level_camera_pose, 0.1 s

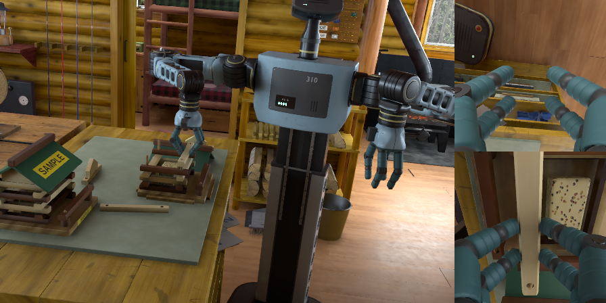R -89 493 1370, 0 100 0, -100 0 8, 16, tips 18 -17 130, 19 15 130, -19 15 130, -19 -17 130. L 393 393 996, 0 100 0, 2 0 -100, 32, tips 19 24 131, 19 -24 131, -19 -24 131, -19 24 131. Base. Camera 629, 3 34 94, 100 -8 0
R478623592500600500400500508016t500500500i500500500m500500500r500500500 L598598499500600500502500400032t500500500i500500500m500500500r500500500 B500500500

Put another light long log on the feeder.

R478627592500600500400500508001t500514495i500479491m500479490r500523490 Li500500499r500499499
